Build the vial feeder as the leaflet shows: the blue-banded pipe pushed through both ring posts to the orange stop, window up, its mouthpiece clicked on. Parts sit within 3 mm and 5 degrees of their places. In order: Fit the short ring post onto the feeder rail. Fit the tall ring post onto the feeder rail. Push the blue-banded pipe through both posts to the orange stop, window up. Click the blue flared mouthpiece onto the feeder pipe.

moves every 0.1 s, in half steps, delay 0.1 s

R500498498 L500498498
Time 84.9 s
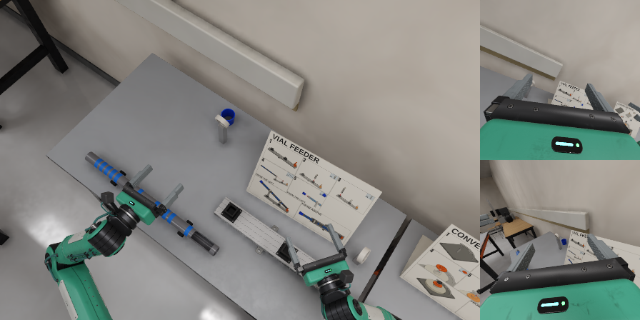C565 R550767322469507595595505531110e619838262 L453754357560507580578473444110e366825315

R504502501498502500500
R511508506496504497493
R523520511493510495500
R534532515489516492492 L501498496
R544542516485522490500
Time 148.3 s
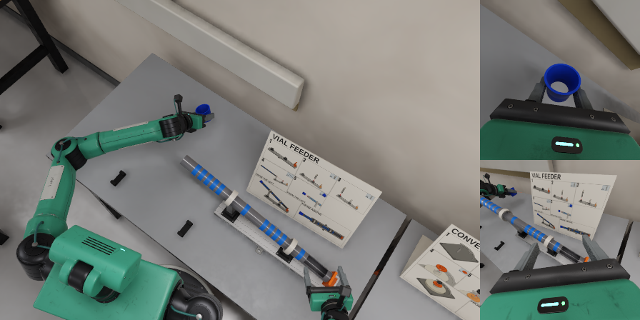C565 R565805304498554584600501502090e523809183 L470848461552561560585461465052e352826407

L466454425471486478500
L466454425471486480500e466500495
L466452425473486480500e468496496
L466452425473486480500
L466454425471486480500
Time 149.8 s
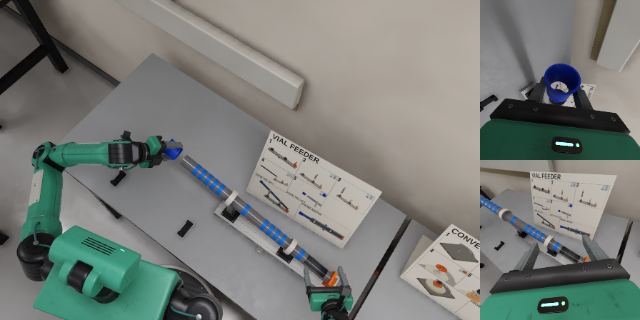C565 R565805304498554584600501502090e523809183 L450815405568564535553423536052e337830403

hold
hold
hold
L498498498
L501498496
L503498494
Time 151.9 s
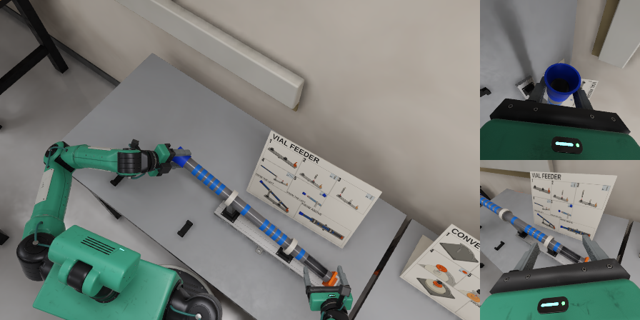C565 R565804305498554584600501502090e523809183 L458817399569563536551423538051e346831405

L514506486
L514506486
L514506486500502500490
L516506486
hold
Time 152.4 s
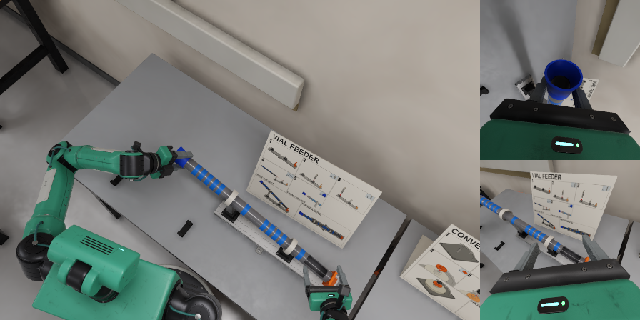C565 R565804305498554584600501502090e523809183 L460817398569563536551423537049e349831405

hold
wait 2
L505502493496502501500
L499498496492500503500
L498498498491500505500
L498498498493500503536
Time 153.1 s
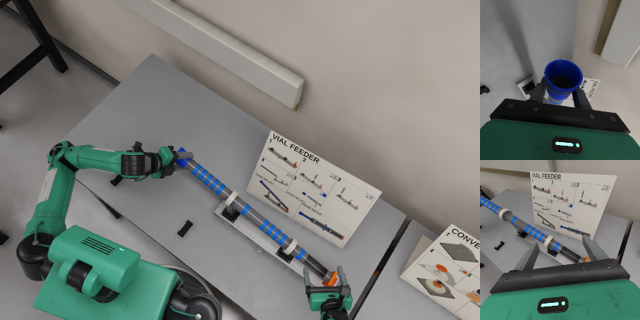C565 R565805304498554584600501502090e523809183 L460817398568565535553424539049e350831405

L498500498496500501500
hold
L498498498
hold
hold
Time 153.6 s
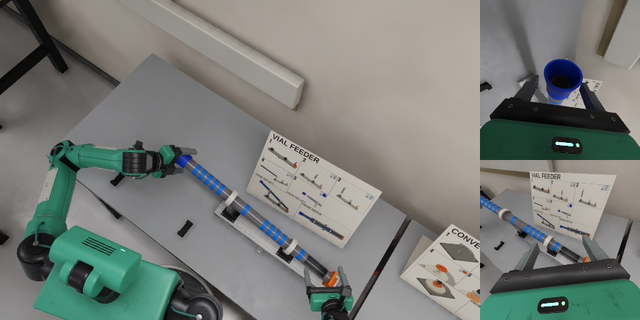C565 R565805304498554584600501502090e523809183 L460817397566567533554427541085e351830405

hold
hold
L492492497
L487484494
L477474489e485480506
L468464483
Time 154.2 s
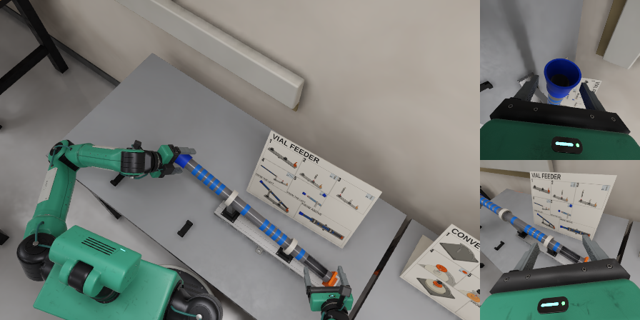C565 R565805304498554584600501502090e523809183 L459816397566567533554427541085e350829406

L460452480
L456442480
L457434478
L459428478
L462428481
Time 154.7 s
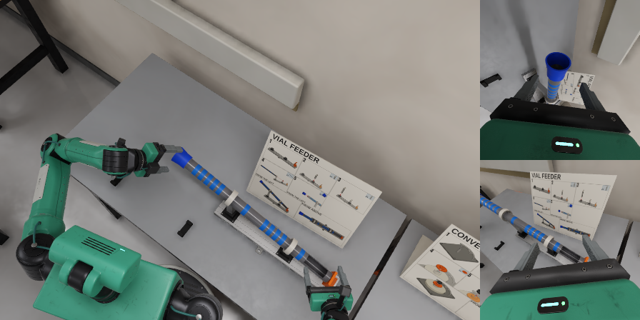C565 R565805304498554584600501502090e523809183 L449802392566567533554427542085e346820408

L468436483
L477452489
L485470492
L493486495
hold
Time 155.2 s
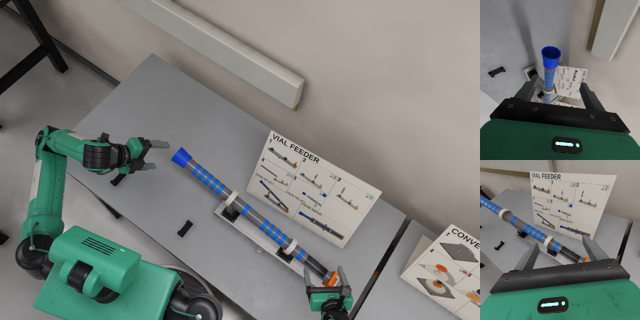C565 R565805304498554584600501502090e523809183 L442787389566567533554427542085e346809410

L496498499
hold
hold
hold
hold
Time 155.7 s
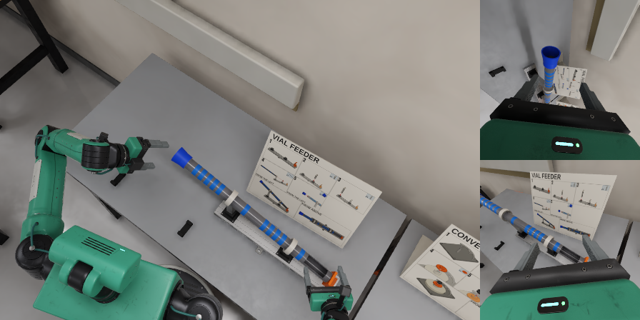C565 R565805304498554584600501502090e523809183 L442787388566567533554427542085e346809410

hold
hold
hold
hold
hold
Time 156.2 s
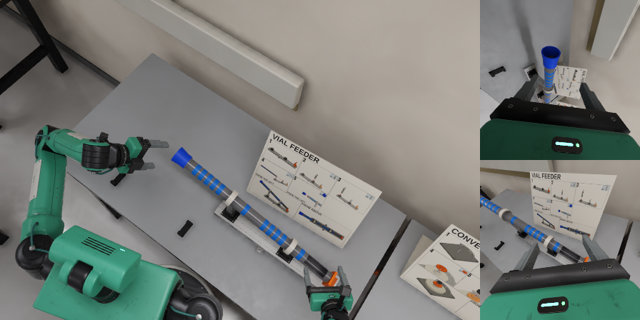C565 R565805304498554584600501502090e523809183 L442787388566567533554427542085e346809410

done
